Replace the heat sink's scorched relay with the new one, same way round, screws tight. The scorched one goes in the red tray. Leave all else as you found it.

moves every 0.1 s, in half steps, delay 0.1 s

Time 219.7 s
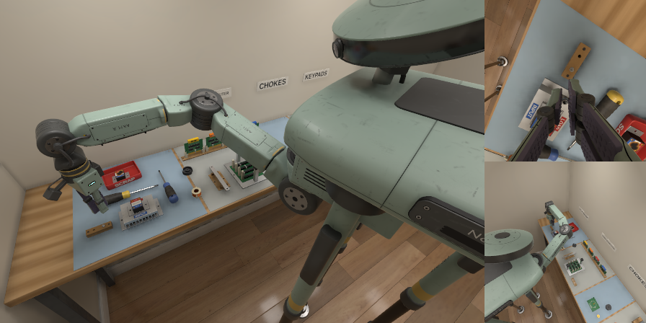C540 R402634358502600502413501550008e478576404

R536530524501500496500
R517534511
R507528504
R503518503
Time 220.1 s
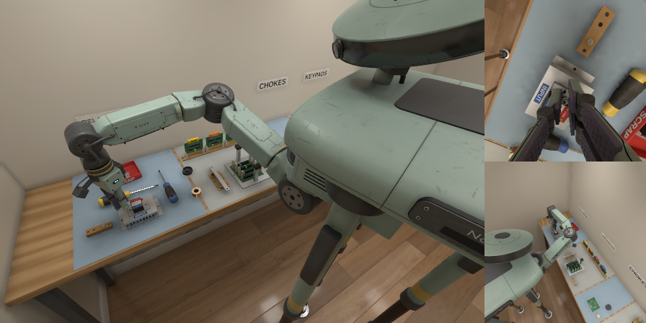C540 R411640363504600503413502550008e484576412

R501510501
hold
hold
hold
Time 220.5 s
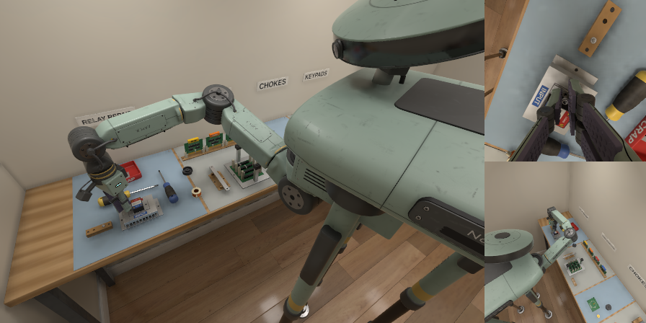C540 R412642364505600503413502550008e484578412

R500500500499500499500
R500502500
R500506500
R500508500
R500510500
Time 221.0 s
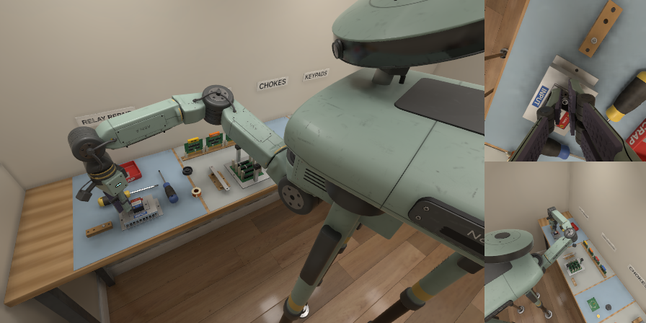C540 R412643364505600503413503550008e484578412

R500510500
R500508500
R500506500
hold
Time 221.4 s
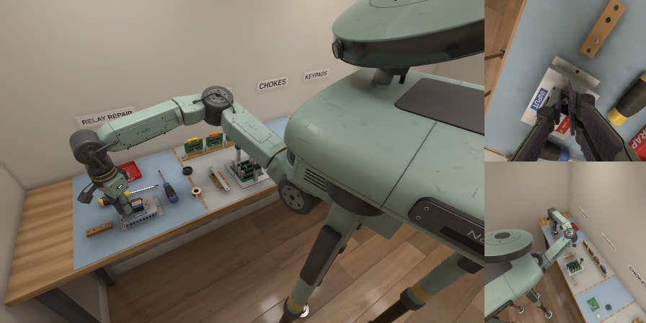C540 R412645364505600503413503550008e484579412

hold
hold
R500498500499498499504
hold
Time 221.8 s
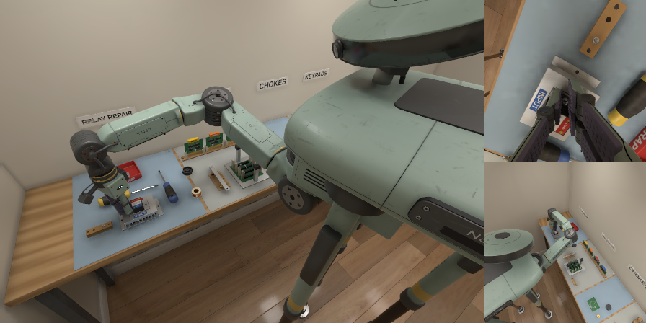C540 R412645364505600503413503550008e484579413

R500500500500500500500
hold
R499498499
R499494499
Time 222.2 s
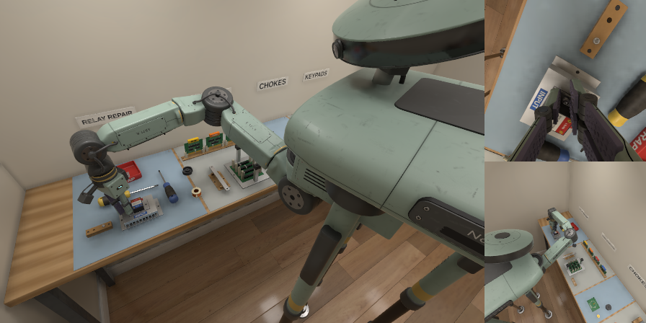C540 R412645364506600502413504549012e483579413

R499494499
hold
hold
hold
R500492500
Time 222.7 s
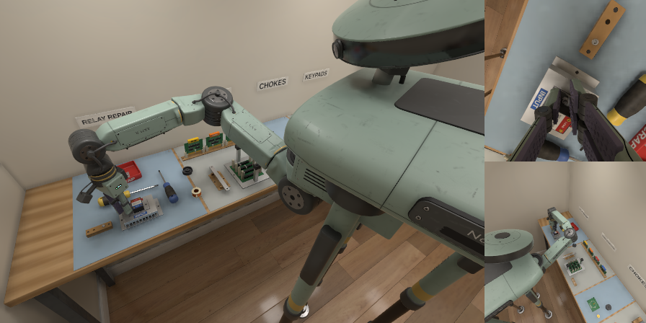C540 R412644364506600502413504549012e483579412

R500484500500502500500
R499472499500506500500
R493466496500512500500
R484470490501530501500
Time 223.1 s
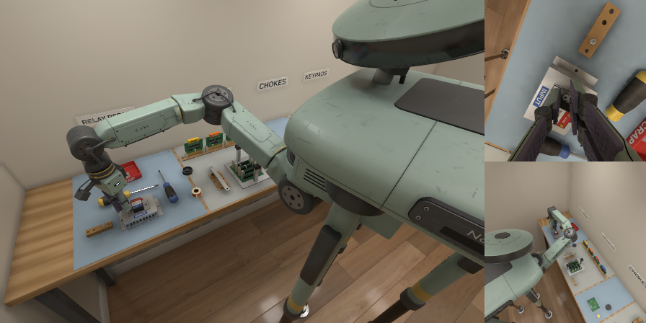C540 R411641363505600502414504551012e484577412

R476478482501552504500
R469490478503568506500e479508479
R463498475501578507500e474516478
R462504474500584506500
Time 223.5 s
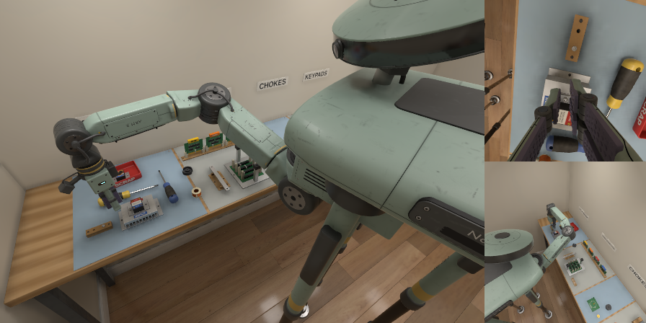C540 R406636360504600502437501578012e481576407

R464504476500578506500
R472516480500562506500
R480530486499542504500
R489544494500522503500
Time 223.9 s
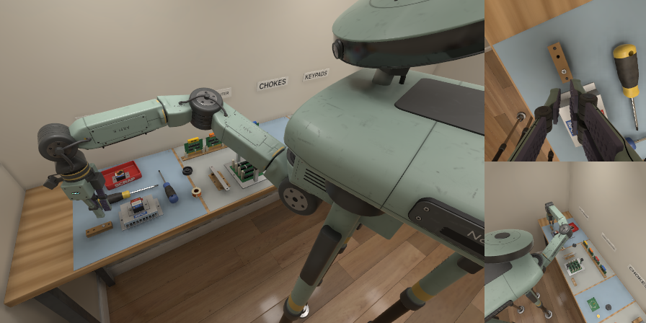C540 R399637355501600500490500599012e476577401

R496548499
R499538499
R501524499
R500512500
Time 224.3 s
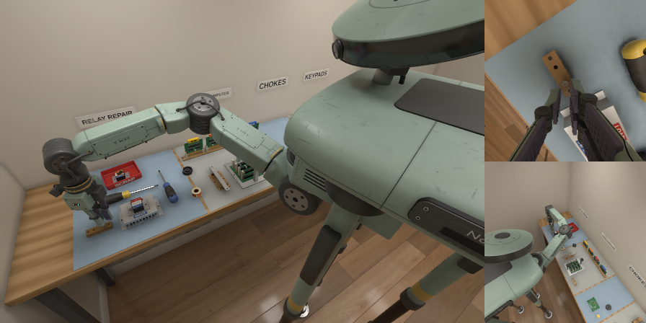C540 R397647354500600500499500600012e474580401

hold
hold
hold
R501502501
R501506501
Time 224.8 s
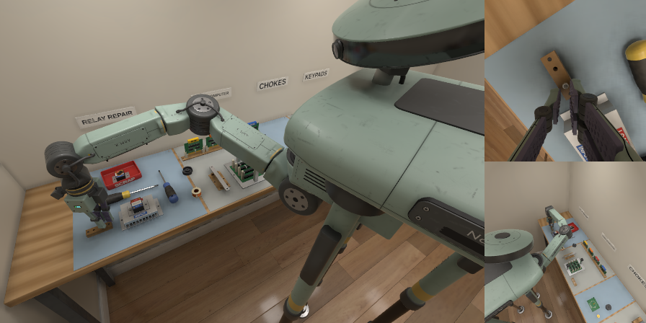C540 R397648354500600500499500600012e474581401

R500512500
R500514500
R501512499
R500508500
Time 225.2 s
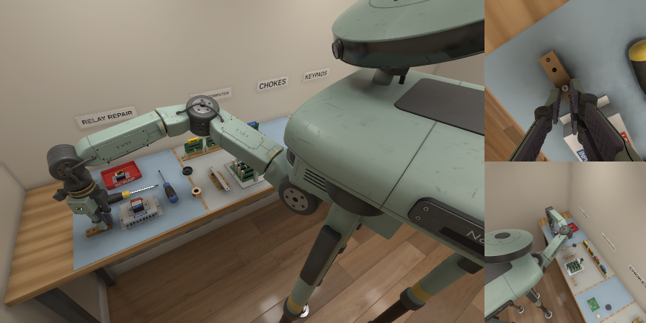C540 R397651354500600500499500600012e474582402

hold
hold
R500500500500500500496
hold
hold
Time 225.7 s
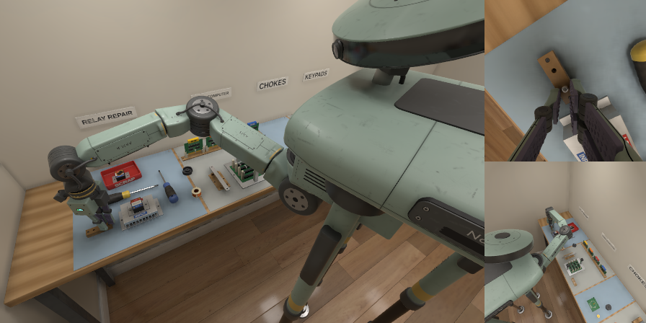C540 R397652354500600500499500600012e474583402

hold
hold
hold
R500496497
R500488497
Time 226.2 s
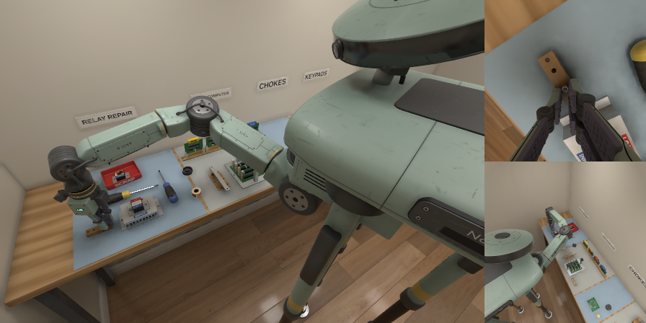C540 R397651354500600500499500600008e474583402

R500472500
R501454501
R501438501
R503432503
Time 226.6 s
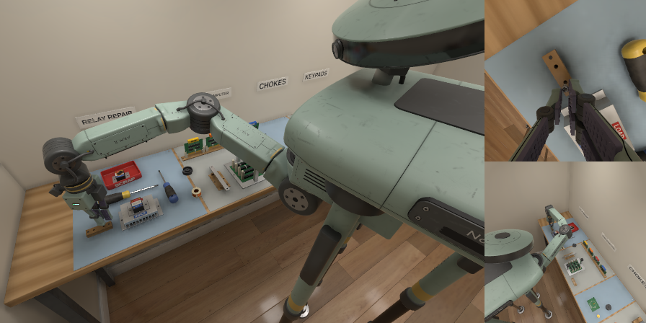C540 R398644354500600500499500600008e474580401

R517448511499500501500
R537470522e533494541
R561488540497502503500e550508569
R580498553496500504500e574502584
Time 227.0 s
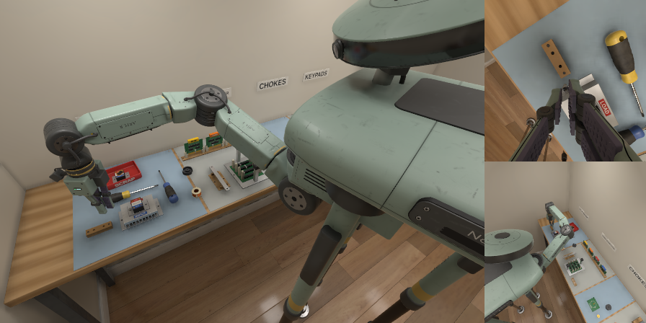C540 R403634357498600500499500600008e479575405

R593502560496500504500e586510587
R590502554497500503500e583526578
R573506546497500503500e570524560
R550510532
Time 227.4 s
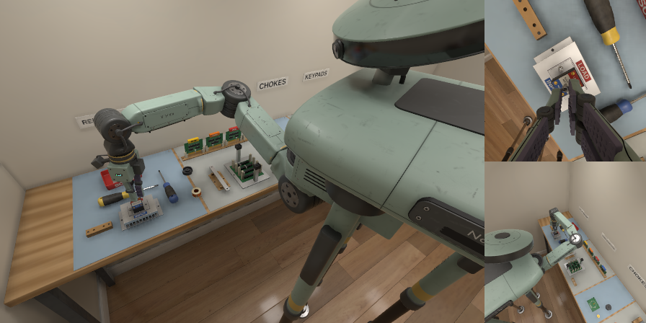C540 R422634370494600497499503600008e497578423

R526522517
R507530504
R499532499
R497526497
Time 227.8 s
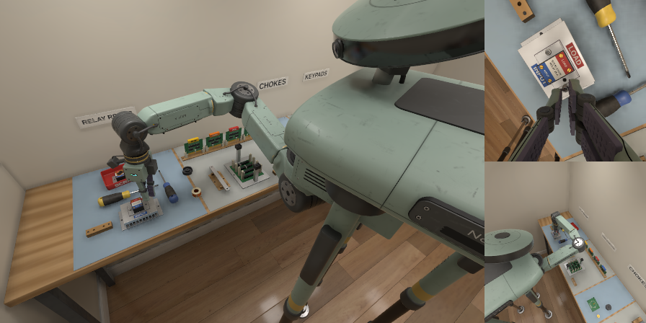C540 R427639373494600497499503600008e504581429

R497516500
R497508500
hold
hold
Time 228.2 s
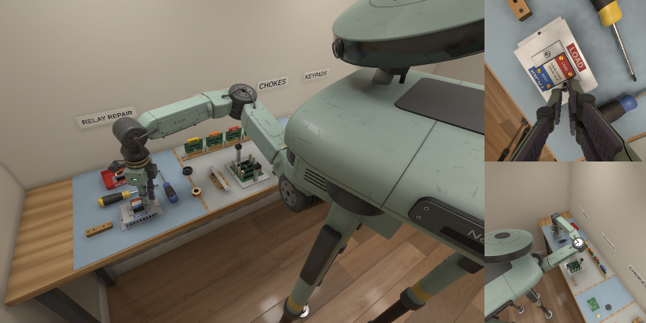C540 R427642372494600497499503600008e503582429

hold
R500500500499500501500
R500502500
R500506500500500503500
R500508500
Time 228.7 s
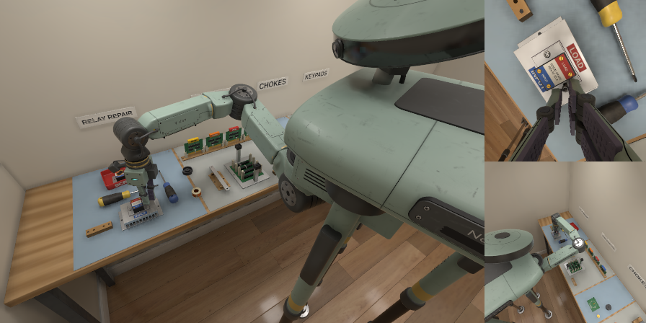C540 R426642372493600496499504600008e503583429

R500510500
R500510500
R500508500
R500506500
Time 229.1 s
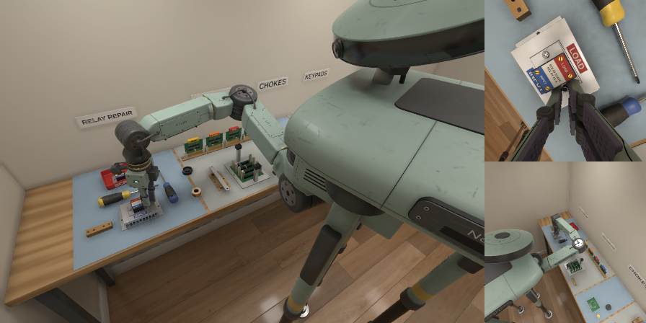C540 R426645372492600496499504600008e503584429

hold
hold
hold
R501500501500500500504
hold
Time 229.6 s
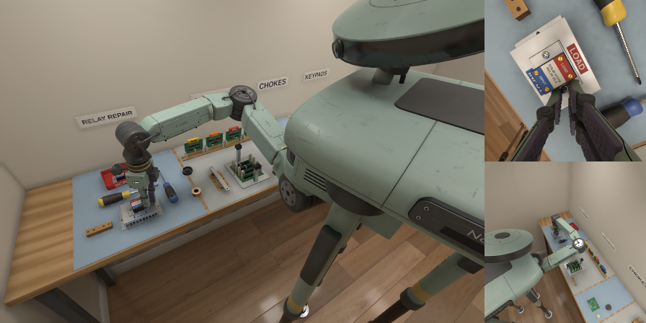C540 R426645372492600496499504600008e503584430

R503498500
R503494500
R501494501
hold
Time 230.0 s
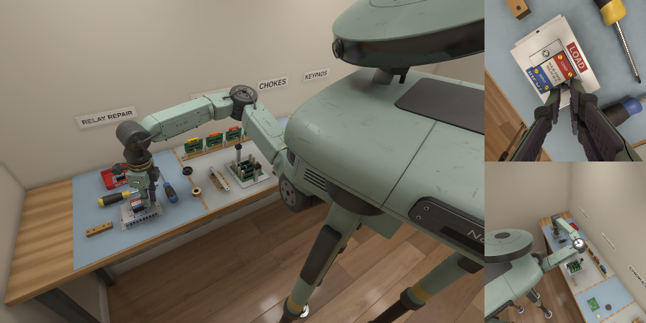C540 R427645373492600496499504600012e503584430

hold
hold
R500492500
R500482500
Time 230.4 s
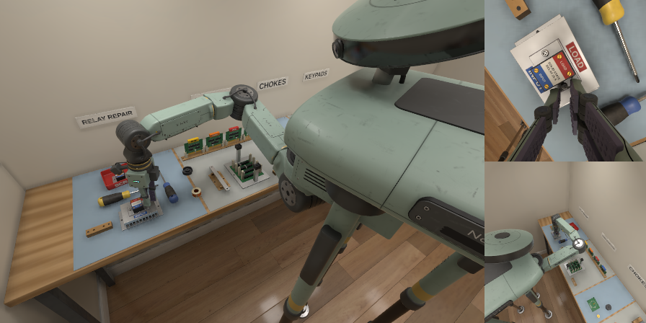C540 R427644373492600496499504600013e504584430

R496466501500498500500
R487456502500494500540
R462458507501484499540
R435468515504474496540
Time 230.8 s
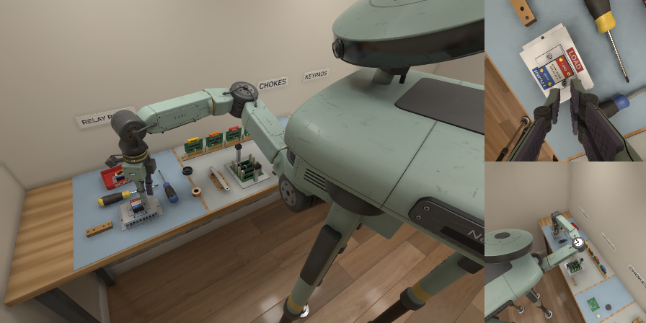C540 R425636373492600496496503600016e503581429

R411484522506464494537
R397496525506458494500
R393504527504456496500
R401508524506460497500
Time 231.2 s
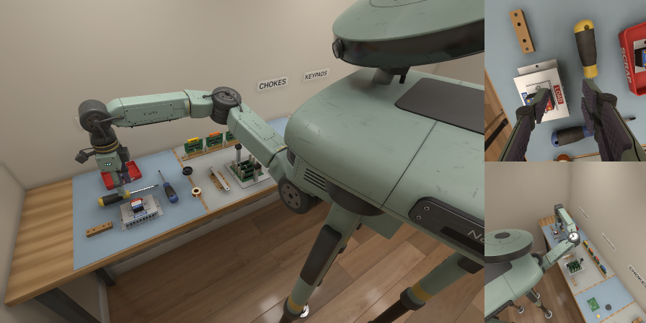C540 R405633378498600498468502595049e489582419

R424520518504468499500
R453534510503480500500
R479534507
R494524503
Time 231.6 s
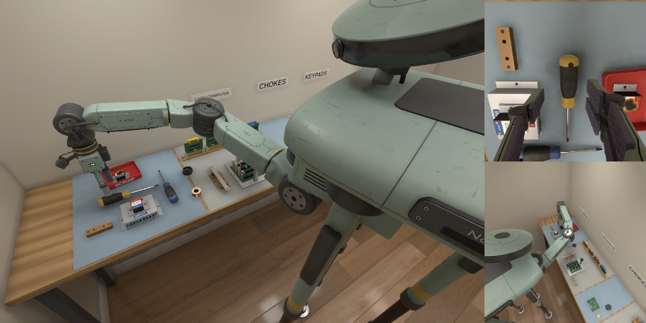C540 R390638381500600499450501586056e477586408

R499514501501500501500
hold
hold
hold
R500506500
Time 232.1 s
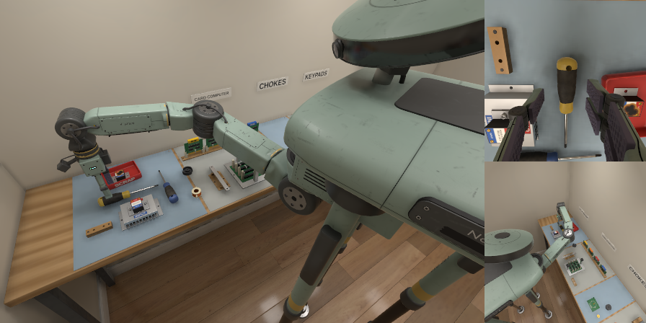C540 R390641382500600500449500586056e476588408

R500516500
R499530501
R499540501
R499544501
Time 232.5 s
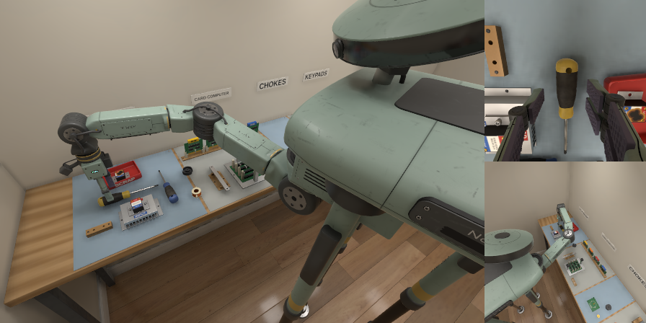C540 R390645382500600500450500586056e476590408

R496544501
R497534500
R500520500
R500508500
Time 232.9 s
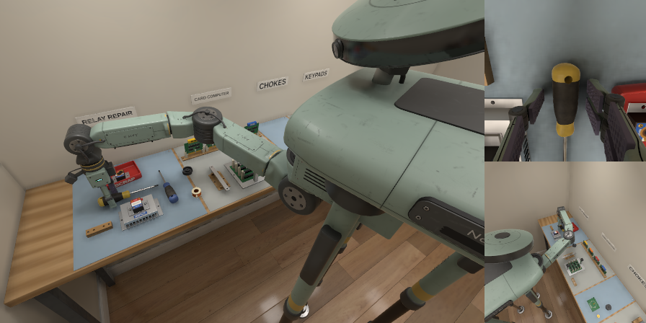C540 R389654382500600500450500586056e476594409

hold
R500500500
R500500500500500500460
R500500500500500500460
R500500500500500500460
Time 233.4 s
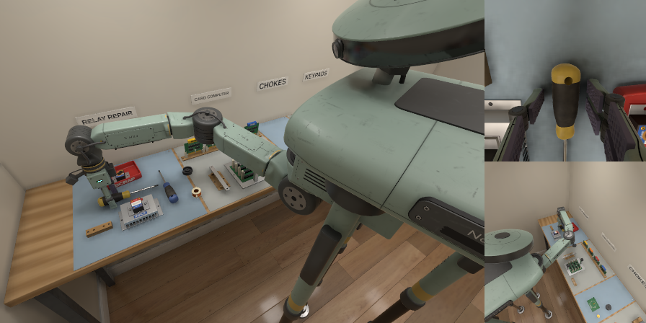C540 R389654382500600500450500586056e476595409

R500500500500500500460
R500500500500500500460
R500500500500500500464
hold
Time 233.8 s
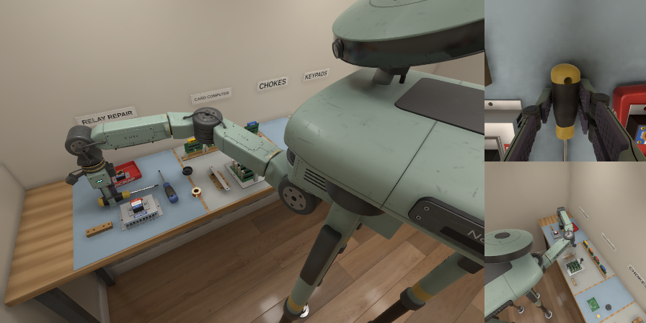C540 R389654382500600500450500586033e476595409

hold
hold
hold
hold
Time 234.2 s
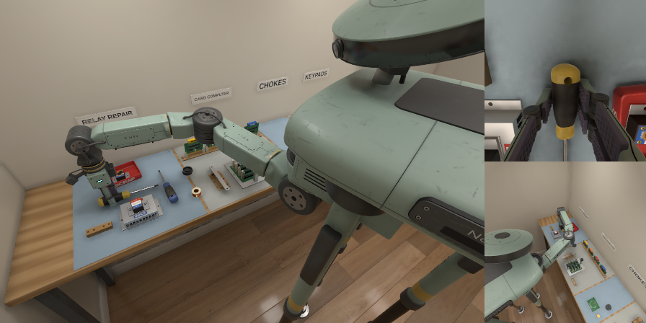C540 R389654382500600500450500586032e476595409

hold
R500488500
R500474500
R500454500
